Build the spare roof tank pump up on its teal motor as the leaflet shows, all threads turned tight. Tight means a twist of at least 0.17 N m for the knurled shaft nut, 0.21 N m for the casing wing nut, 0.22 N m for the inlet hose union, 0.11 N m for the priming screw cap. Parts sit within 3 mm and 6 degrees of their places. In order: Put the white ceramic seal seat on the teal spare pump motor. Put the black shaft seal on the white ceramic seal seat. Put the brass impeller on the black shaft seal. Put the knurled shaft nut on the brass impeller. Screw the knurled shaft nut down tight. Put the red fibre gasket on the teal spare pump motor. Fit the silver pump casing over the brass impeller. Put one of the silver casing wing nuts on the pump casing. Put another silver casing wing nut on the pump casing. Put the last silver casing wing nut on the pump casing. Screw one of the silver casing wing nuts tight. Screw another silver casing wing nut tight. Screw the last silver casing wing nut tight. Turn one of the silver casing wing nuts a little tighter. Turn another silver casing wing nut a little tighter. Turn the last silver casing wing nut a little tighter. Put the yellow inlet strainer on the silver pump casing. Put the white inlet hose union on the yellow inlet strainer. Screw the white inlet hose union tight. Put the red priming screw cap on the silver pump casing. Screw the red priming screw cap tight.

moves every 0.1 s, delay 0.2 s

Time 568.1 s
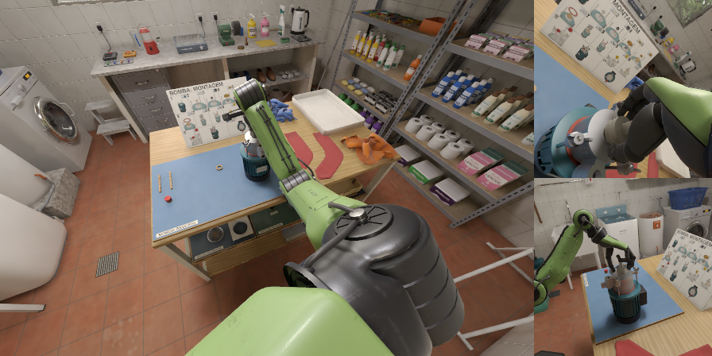C553 R486611395522597506472500596043t515517624i524576625m506576625r490540566e521608325 E462552

Rt499504500i500495500m501500500
Ri500501500m500501500
Rt500502500i500499500m500498500
Rt501509498i499494499m499494499r500501498
Rt501515496i499490498m500491497r500500497
Rt501516496i499490498m500491497r500500497
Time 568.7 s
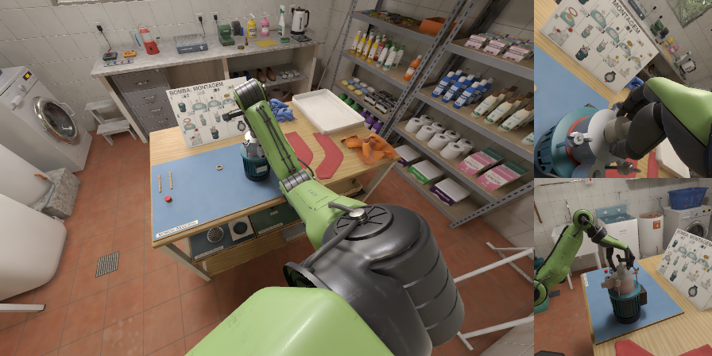C553 R487611395522597506472500596035t515522624i524572626m506573625r490540566e521608325 E462552

R500500500500501501500t501517496i499490498m500490497r500500497
R501499500499506504500t501517496i499490498r500500497
R501499500498511507500t501518496r500500497
R502500500498513508500t502519495i498489497r500500497
R502499500499514508500m499490497r500501497
R503499500499514509500r500501497
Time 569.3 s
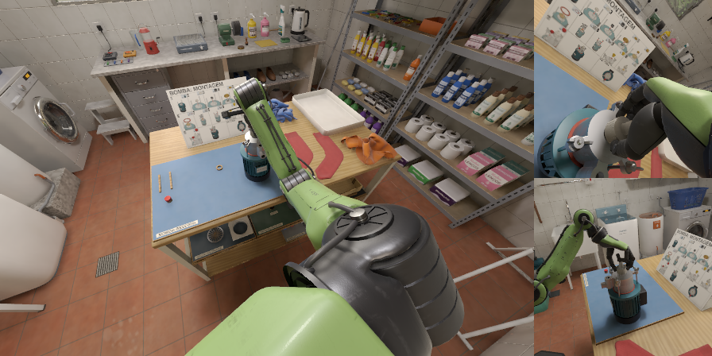C553 R486611395517598503480500598032t514523624i524570625m507571625r490540561e521607325 E462552

R503500499500514509500t504519495i499490498
R503500499500514509500
R503499499500515509500t506519495r500501499
R503500499501515510500
R503500498502514510500
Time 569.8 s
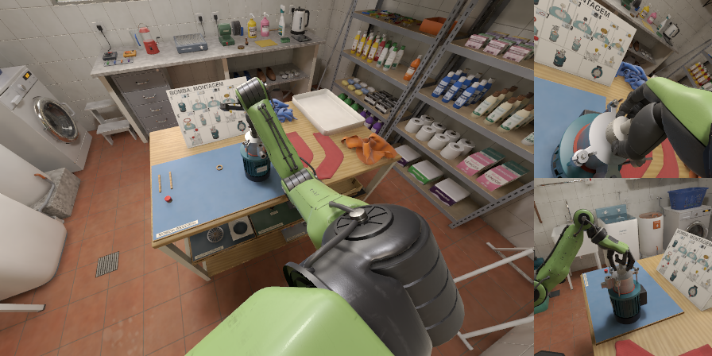C553 R487611396501600500505500600032t513524624i524569626m506572625r490541557e522607325 E462552

R503500498502514510500
R503500499502514510500t508519495i497490497m500489497r500501499
R502500498502512509500
R502500498503509507500t510519495i497489497r500501500
R502500498503508506500
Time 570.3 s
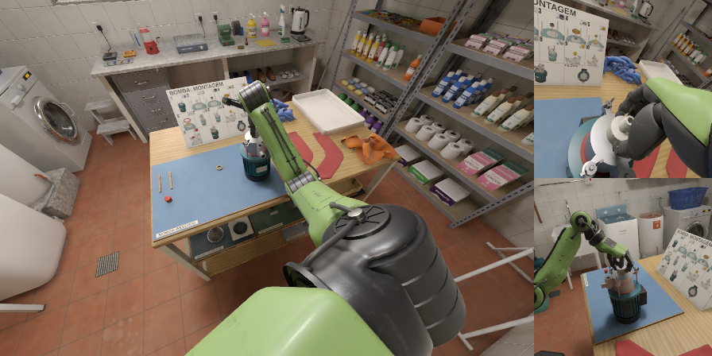C553 R487611395484599505531500595031t511524624i525569626m506572625r490542556e525609324 E462552

R502500498502507506500
R502500499501505504500t511518496
hold
R502499499500501500500t512519495
hold
